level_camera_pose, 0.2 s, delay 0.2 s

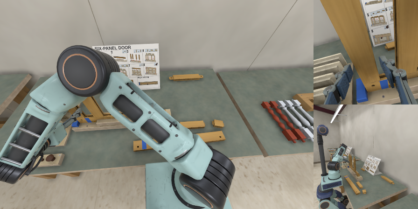R -409 478 317, -8 43 90, 100 1 8, 63. Base. Camera 647, 0 79 61, 100 0 0
R398619329492543590600501508063 B500500500

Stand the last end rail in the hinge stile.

R401604321493544590600500508066
